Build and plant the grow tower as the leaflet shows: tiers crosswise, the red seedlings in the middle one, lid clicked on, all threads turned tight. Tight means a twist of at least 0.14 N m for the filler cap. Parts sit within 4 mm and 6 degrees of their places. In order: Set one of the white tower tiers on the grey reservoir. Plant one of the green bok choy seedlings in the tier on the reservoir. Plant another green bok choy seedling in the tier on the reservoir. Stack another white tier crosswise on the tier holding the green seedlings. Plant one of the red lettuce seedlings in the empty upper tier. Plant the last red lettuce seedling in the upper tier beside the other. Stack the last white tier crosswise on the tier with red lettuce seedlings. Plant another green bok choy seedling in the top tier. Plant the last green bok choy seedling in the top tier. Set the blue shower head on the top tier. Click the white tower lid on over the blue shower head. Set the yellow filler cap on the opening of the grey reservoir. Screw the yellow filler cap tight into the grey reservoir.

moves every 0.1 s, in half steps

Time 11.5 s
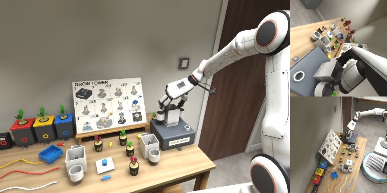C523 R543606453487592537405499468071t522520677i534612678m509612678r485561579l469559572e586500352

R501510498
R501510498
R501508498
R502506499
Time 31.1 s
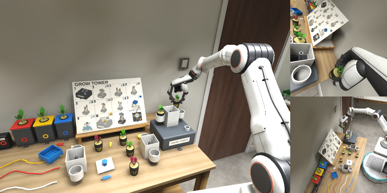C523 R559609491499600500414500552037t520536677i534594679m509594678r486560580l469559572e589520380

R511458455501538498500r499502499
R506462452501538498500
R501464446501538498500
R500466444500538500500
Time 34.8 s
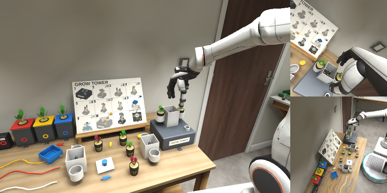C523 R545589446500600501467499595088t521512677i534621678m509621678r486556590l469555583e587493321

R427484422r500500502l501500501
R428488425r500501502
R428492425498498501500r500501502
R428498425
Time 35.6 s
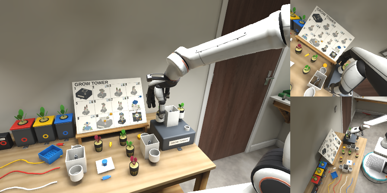C523 R515592415501600501466499594088t521512677i534621678m509621678r486557593l470555584e593493310

R471588471
R484592483
R494586492
R499574496
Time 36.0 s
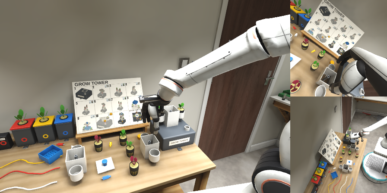C523 R510610411501600500466500594088t521512677i534621678m509621678r486557593l470555584e587493317

R502560499
R502544501
R504522501
R502506499
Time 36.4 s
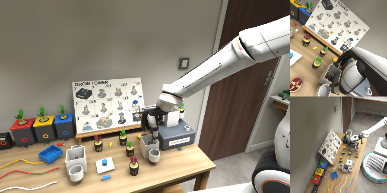C523 R510621411500600500466501594088t521512677i534621678m509621678r486557593l470555584e583493322

hold
hold
R502498501500498500500
hold
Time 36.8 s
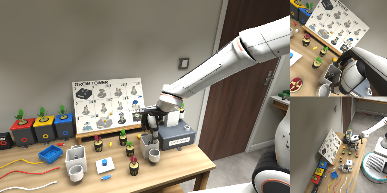C523 R510621410500600500465500594088t521512677i534621678m509621678r486557593l470555584e583493322

R504508501
R503526503
R503538503
R504538501501500498500
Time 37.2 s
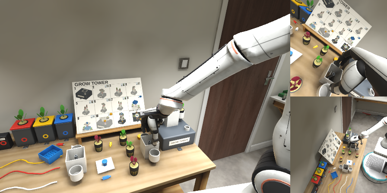C523 R511625411500600499465501594088t521512677i534621678m509621678r486557593l470555584e580493324

R504532501
R502526501
R502516499
hold
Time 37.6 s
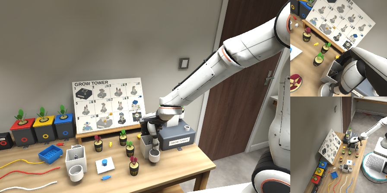C523 R511631411501600500465501594088t521512677i534621678m509621678r486557593l470555584e577494328

hold
hold
R502500501
hold
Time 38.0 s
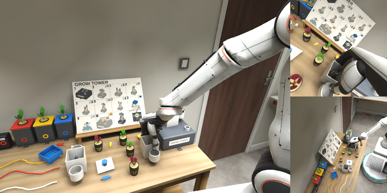C523 R511632411501600500465501594088t521512677i534621678m509621678r486557593l470555584e577494328

hold
R502498499t500504500i500495500m500494500
Rt500510500i500489500m500489500
Rt500510500i500488500m500488500
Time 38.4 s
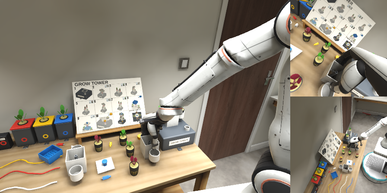C523 R511632411501600500465501594074t521518677i534613678m509613678r486557593l470555584e577494328

Rt500510500i500495500m500495500
Rt500503499i500499499m500499499
Rt501513498i499495499m500495498r500500497l500501497
Rt502522497i499489499m499489497r500500496l501500496
Rt502524497i499488499m499488497r500500496l501501496
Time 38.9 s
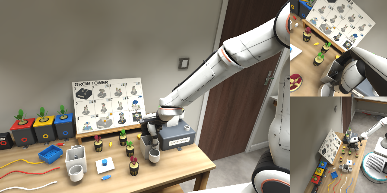C523 R511632411501600500465501594071t521520676i534612678m509612678r486557591l470556582e577494328

R502486501t501526496i499485498m500486497r500500496l501501496
R502464501r499500496
R502438501r499501496l500501497
R502416499r500501496l500501497
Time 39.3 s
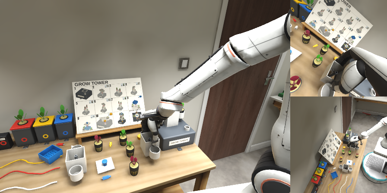C523 R511625411501600500465500594070t521520676i534611678m509611678r486557586l470557577e580493324

R505400497
R507390498t502526496r500501496l500501497
R513388498
R521386500
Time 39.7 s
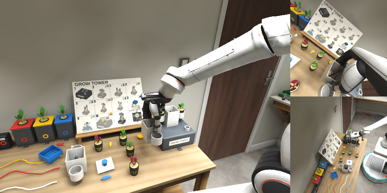C523 R512603411501600501465500594070t521520677i534611678m509611678r486559581l469559574e591493313

R540398499498502499500r499502498l500501499
R560406501
R576422510
R585436529
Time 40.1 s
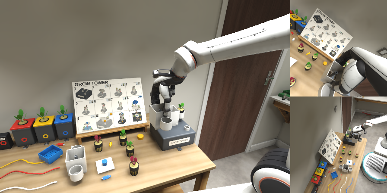C523 R523583412500600500466500594070t521520677i534611678m509611678r486560579l469560573e599495301

R580448555
R565456577500502500500
R545464594
R534468604
